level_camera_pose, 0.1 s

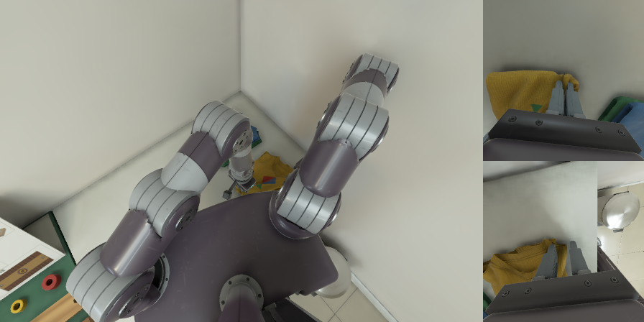R 244 844 312, 0 100 -1, 64 0 -77, 26. L 2 841 285, 1 100 1, -71 0 71, 8. Base. Camera 873, 0 90 43, 100 0 0
R561711328500600499564500423026 L500710321501600501429500571008 B500500500

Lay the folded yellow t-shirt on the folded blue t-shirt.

R561711328500600499564500423038 L500710321501600501429500571007
